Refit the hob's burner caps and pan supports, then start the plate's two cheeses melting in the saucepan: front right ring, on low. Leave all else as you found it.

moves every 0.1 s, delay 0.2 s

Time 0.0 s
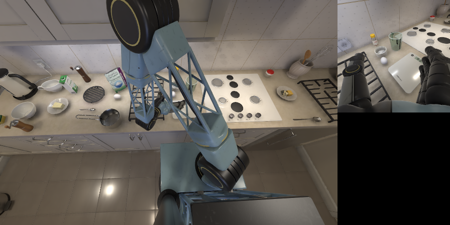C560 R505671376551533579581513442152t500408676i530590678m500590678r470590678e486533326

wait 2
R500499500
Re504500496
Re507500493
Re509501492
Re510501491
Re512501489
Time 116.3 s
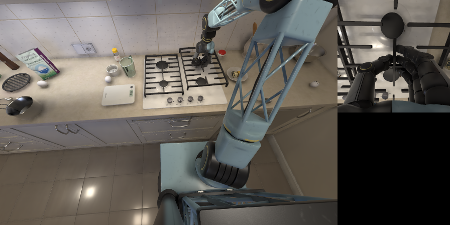C560 R558655442503599510600496505001t500489675i530512677m500513678r470510679e568523337

R495509500
R495515500499501501500
R498516500
R500516498
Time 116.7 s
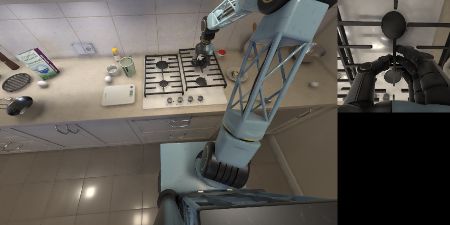C560 R557659442502599510600498505001t500489675i530512677m500513678r470510679e568524339

R500515499
R500509499
R500504499500500500500
R500501499
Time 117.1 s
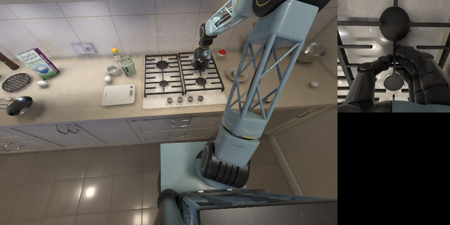C560 R556667442502599510600498504001t500489675i530512677m500513678r470510679e568527343

R500501498
hold
R500498499
hold
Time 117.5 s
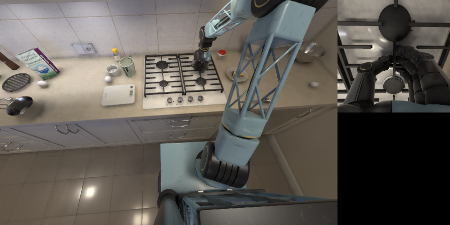C560 R556669442502599511600498504000t500489675i530512677m500513678r470510678e568528344

hold
R500503499500500500500t500514493i500492497m500493497r500492496
Rt500499500i500499500m500499500r500499500
Ri500501500m500501500r500501500
Rm500501500r500501500
Rt500500499i500501500m500501500r500501500
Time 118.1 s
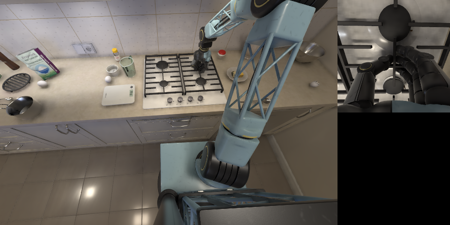C560 R556669442502599512600498504002t500488675i530512677m500513678r470510678e568528345

Rt500499500i500501500m500502500r500502500
R500501499t500495500i500505500m500506500r500505500
Rt500489501i500510500m500511500r500510500
Rt500483500i500512500m500516500r500512499
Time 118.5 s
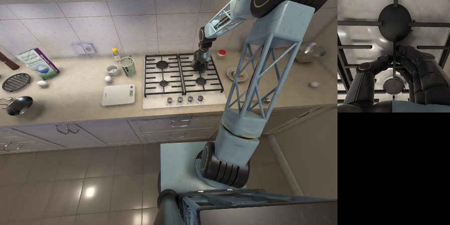C560 R556670442502599511600498504004t500487675i530514678m500514678r470512679e568528345

Rt500483500m500516500
Rt500486500i500504501m500514501r500506500
Rt500490500
R501496499t500497500m500505500
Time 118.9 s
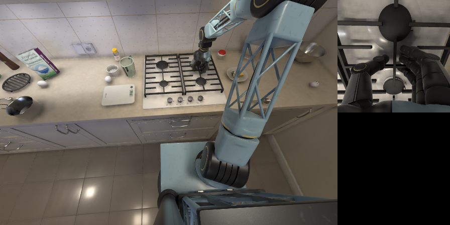C560 R556670442502599511600498504034t500471675i530526678m500528677r470524678e568528345

R501488499t500503500i500499500m500497500
R501479499e504492490
R499473500
R500474500t500504501m500496501
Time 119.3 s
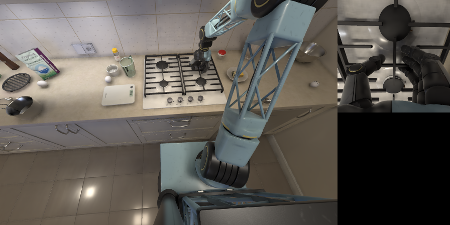C560 R556667442502599511600498504042t500467676i530526679m500532678r470525678e568527343

R499479500m500496501
R500487500t500508498i500495498m500496499r500495499
Rt500501500i500500499m500498500r500501500
R500499500t500501500i500501500r500501500
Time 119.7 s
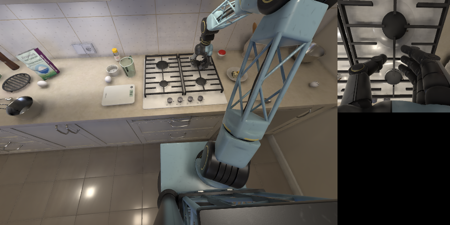C560 R556658442502599511600498504034t500470676i530526678m500528678r470525678e568524339

Rt500498501
Rr500501500
R499494500t500496500i500504500m500503500r500504500
R497484499t500493500i500507500m500506500r500507500
R492472497t500490500i500510500m500510500r500510500
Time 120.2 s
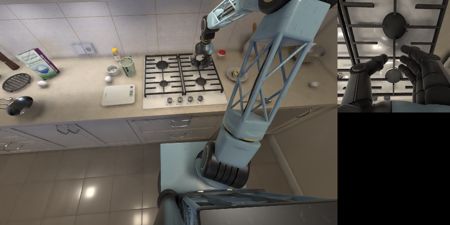C560 R556657442501599511600498504031t500472676i530525678m500526678r470525678e568524339

R485464495501499501500t500488500i500511500m500511500r500511500
R473466491502496502500t500488500i500512500m500512500r500512500
R458475485504492502500t500488500i500512500m500512500r500512500
R445487480506490503500t500488500i500512500m500512500r500512500e489485476
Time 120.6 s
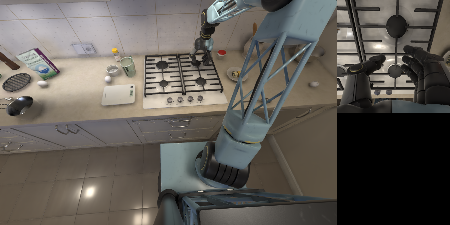C560 R553647441501599511600499504048t500464676i530535678m500535679r470535678e566520334

R439494478507489504500t500487500i500512500m500512500r500512500
R440498477507488505500t500487500i500512500m500512500r500512500
R439499477507488505500t500487500i500512500m500512500r500512500
R438499477507488504500t500487500i500511500m500511500r500511500
